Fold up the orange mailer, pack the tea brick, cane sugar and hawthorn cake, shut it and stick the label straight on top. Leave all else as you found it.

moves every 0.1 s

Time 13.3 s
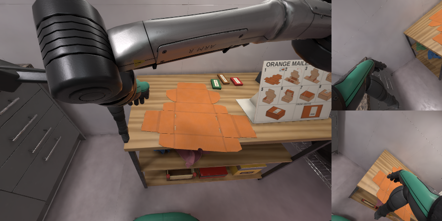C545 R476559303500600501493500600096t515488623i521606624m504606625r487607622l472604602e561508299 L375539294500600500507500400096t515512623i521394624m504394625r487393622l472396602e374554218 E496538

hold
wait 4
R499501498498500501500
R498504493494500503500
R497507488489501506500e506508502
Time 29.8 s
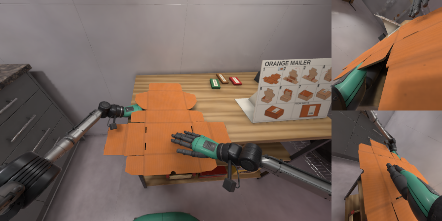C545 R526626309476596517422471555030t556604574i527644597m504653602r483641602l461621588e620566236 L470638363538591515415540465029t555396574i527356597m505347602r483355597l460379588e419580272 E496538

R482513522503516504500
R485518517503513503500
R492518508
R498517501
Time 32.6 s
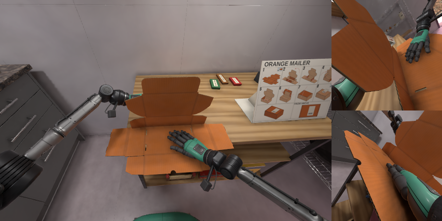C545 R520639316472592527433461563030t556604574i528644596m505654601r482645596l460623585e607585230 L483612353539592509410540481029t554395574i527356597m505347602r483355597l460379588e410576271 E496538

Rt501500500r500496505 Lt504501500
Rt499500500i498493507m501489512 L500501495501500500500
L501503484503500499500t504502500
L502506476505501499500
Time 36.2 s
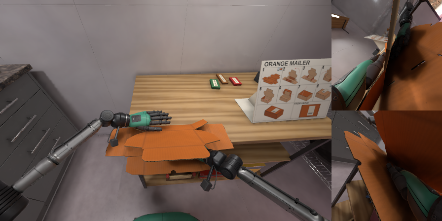C545 R520639316472592527433461563030t556604574i527644597m504654601r482646596l460623585e607584230 L485627342542588524412545488029t555396573i527356597m505347602r483355597l460379588e406585257 E496538

Ri500498501 Lt507509508
Ri499496502r500499502 Lt508509508l500498497
Rm501487513
Rr500498503
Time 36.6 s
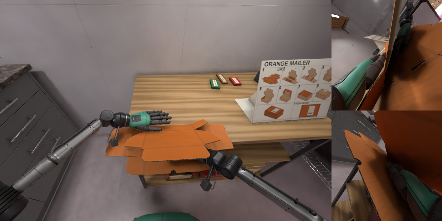C545 R520639316472592527433461563030t556604574i526643595m505654600r482646596l460623585e607585230 L485627342542588524412545488030t555396573i527356597m505347602r483355597l461380588e406585257 E496538

Lt506508509
Ri500497504r500497503 Lt505508509
Rm501486514 Lt503507509
Ri500497505 Lt502507509
Ri500496505 Lt501506509
Rm501486514r500497503 Lt500506509
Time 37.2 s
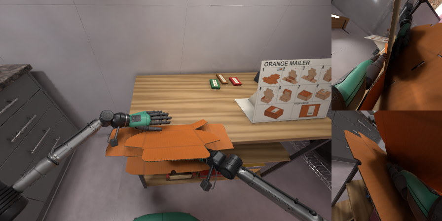C545 R520639317472592527433461563030t556604574i526643596m504654601r482646596l460623585e607585230 L485627342542588524412545488030t554396574i527356597m505347602r483355597l461380588e406585257 E496538

Ri500496505 Lt499505509
Rm501485514r500497503
Rr500497504 Lt498505509
Ri500496505 Lt501505507
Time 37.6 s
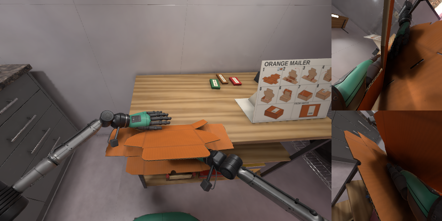C545 R520639316472592528433461563029t556604574i527643597m505653602r483645597l460623585e607585230 L484628342541588525411545488029t545395578i527356597m505347602r483355597l461380588e406585257 E496538

Ri500496505 Lt504506506
Lt506505505
Ri500497504 Lt507505503
Lt510504502
Lt510504501
Lt512504501
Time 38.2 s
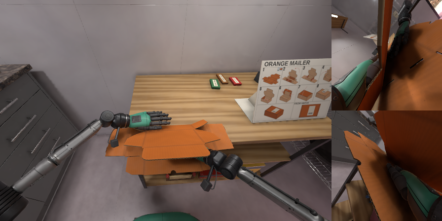C545 R520639316472592528433461563030t556604574i527643597m505653602r483645597l460623585e607584230 L484628342540588525411544488029t542396579i527356597m505347602r483355597l461379588e406585257 E496538

Lt512503501
Lt512503500
Lt512503500
Lt510503500
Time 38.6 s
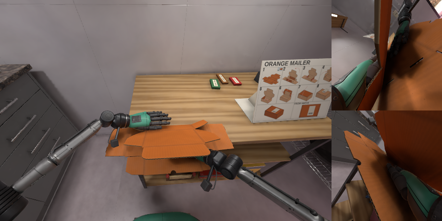C545 R520639316472592528433460563030t556604574i527643597m505653602r483645598l460623585e607584230 L484628342539588525411543488028t542394577i527356597m505347602r483355597l461379588e406585257 E496538

Lt513504500
Rm500486513r499497502 Lt514504499
Ri500496503 Lt515504499
Lt515504499
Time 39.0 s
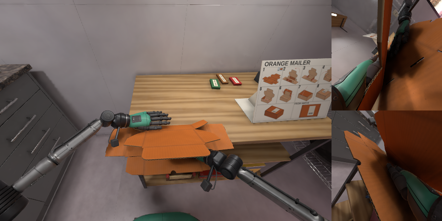C545 R520639316472592528433460563029t556604574i527643597m505653602r482644597l460623585e607584230 L484628342539589525411543487028t545394576i527356597m505347602r483355597l461379588e406585257 E496538

Ri500497502 Lt514503498
Ri500497503r499498502
Ri499496504r499499502
Rm500486513 Lt512503499
hold
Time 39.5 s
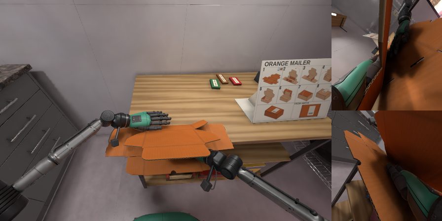C545 R520639316472592528433461563029t556604574i527643596m505654602r482645597l460623585e607584230 L484628342539589525410543487027t547394574i527356597m505347602r483355597l461379588e406585257 E496538

Rr500497504
Lt511504501
hold
Ri500497504 Lt510504501
Rr500498502 Ll500501500
Ri500496505 Lt510504502
Ri500497504
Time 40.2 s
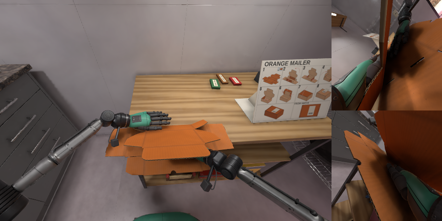C545 R520639316472592528433461563030t556604574i527643597m505653602r482645597l460623585e607584230 L484628342539589525410543488027t547394573i527356597m505347602r483355597l461381590e406585257 E496538

Rr500497503 Lt509504502l499496495
hold
hold
hold
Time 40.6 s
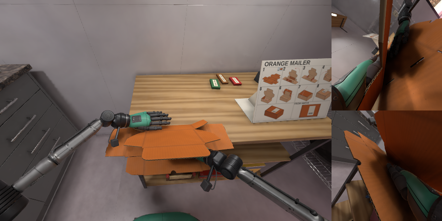C545 R520639316472592528433461563030t556604574i527643597m505653602r482645597l460623585e607584230 L484628342539589525411543488027t547394574i527356597m505347602r483355597l461380589e406585257 E496538

Ri500497503
Lt509503502
hold
Lt508504502
Lt509505502
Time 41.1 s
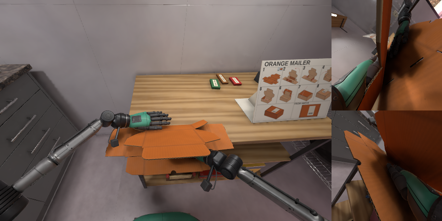C545 R520639316472592528433461563030t556604574i527643597m505653602r482645597l460623585e607584230 L484628342539588525411543488026t546393574i527356597m505347602r483355597l461379588e406585257 E496538

L500505499502501501500t510505502
Rm499486513 Lt514506502
L500505498t513505502
L500501501499501500500t513505501
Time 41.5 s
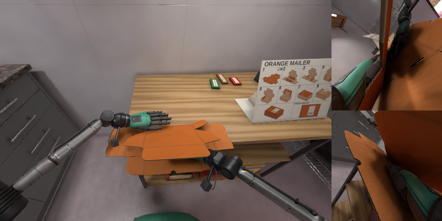C545 R520639316472592528433461563030t556604574i527643597m504653602r482645597l460623585e607584230 L484628342539589525411543488028t547394574i527356597m505347602r483355597l461379588e406585257 E496538

L499491508493501500500t512504501
L499483517491501500500t511504501
L498481526492500500500t507503500
L497487527494499500500t504502500
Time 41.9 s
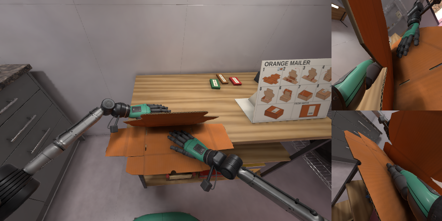C545 R520639316472592528433461563030t556604574i527643597m504653602r482645597l460623585e607584230 L484622349540591513411542483032t558398575i527356597m505347602r483355597l461379588e409581265 E496538

L494497521496498500500t499499500
L491504516498497500500t497498500
Rr500497504 L490506514499497500500t497498499l500501500
L491506514499497500500
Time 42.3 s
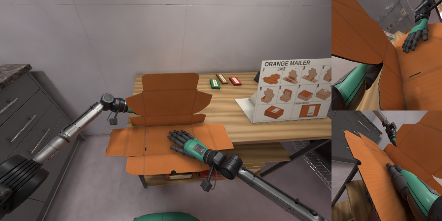C545 R520639316472592528433461563030t556604574i527643597m504653602r482645597l460623585e607584230 L480623356540591511412541478030t556397575i527356597m505347602r483355597l461380589e413579270 E496538

L490507514499497500500
Rm500486513r500498503 L492506511499497500500l499496495
Rr500498502 L496503506
hold
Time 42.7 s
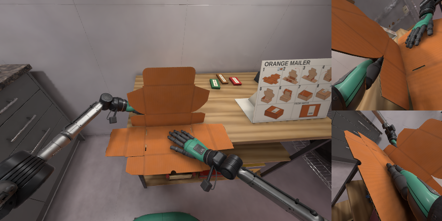C545 R520639316472592528433461563030t556604574i527643597m504653602r482645597l460623585e607584230 L478625359540591511412541475030t556397574i527356597m505347602r483355597l461380589e416578272 E496538

Ri500497504r500497503
hold
hold
Ri500498503r500497503
Ri500498502 L500501502
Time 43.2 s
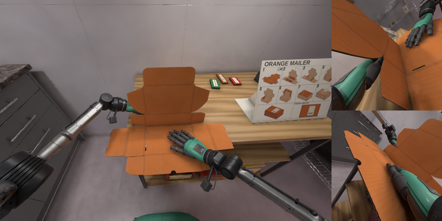C545 R520639316472592528433461563030t556604574i527644597m504653602r482645597l460623585e607584230 L477625359539591512412541475030t556397574i527356597m505347602r483355597l461379588e415578272 E496538

hold
Ri500497503
hold
hold
L505490495500501500500
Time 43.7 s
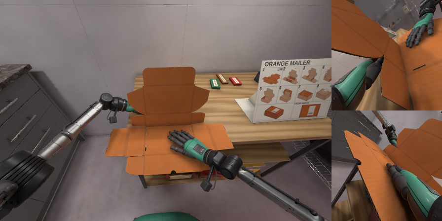C545 R520639316472592528433461563030t556604574i527644597m504654602r482645597l460623585e607584230 L478625359539591511412541475030t556397574i527356597m505347602r483355597l461379588e416578272 E496538

L510479489500503500500e487496496
Ri500497504r500496504 L512474487500504500500
L511475486500503500500t500499500
Ri500497503m500486514 L510481482501503500500
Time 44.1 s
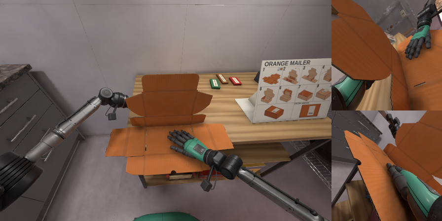C545 R520639316472592528433461563030t556604574i527644597m504653602r482645597l460623585e607584230 L482614353539591511411541480029t555396574i527356597m505347602r483355597l460379588e410577270 E496538

Ri500494506 L508489478502502500500
Rr500496504 L505499475503501500500
Ri500497503m500486513 L503507473503501500500
Rm500487512r500496505 L502518477504501500500t502501500
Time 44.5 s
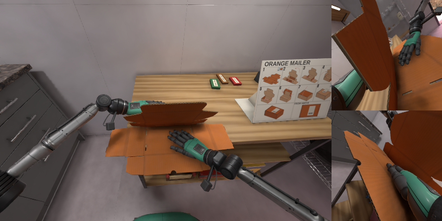C545 R520639316472592528433460563029t556604574i527643597m504653602r482644598l460623585e607584230 L484614342539591515411541483029t554395574i527356597m505347602r483355597l460379588e404579263 E496538

Rr500497504 L501526484504501500500
Rr500496505 L501531492506500500500
Rr500496504 L501531498507500501500
L500525502507501501500
